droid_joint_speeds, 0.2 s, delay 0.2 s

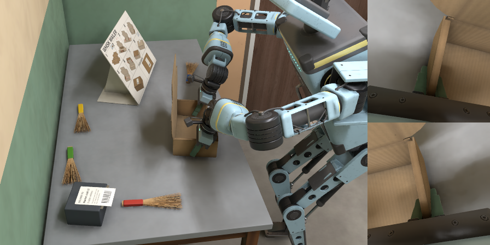R joints 114 35 -110 115 -128 72 -83, 501 -144 22, 39 -4 -92, -11 -99 0, 9. L joints 117 30 -113 107 57 -63 83, 533 114 22, 38 -4 -92, -11 -99 0, 9. Torso joints 385. Base. Camera 691 1309 1062, -8 -80 -60, -100 8 2

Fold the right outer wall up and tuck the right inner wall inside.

[-0.01, 0.00, 0.00, -0.01, 0.00, -0.01, -0.01, 0.78, -0.01, 0.00, 0.00, 0.00, -0.02, 0.01, 0.00, 0.78, 0.000, 0.000, 0.000, 0.00]
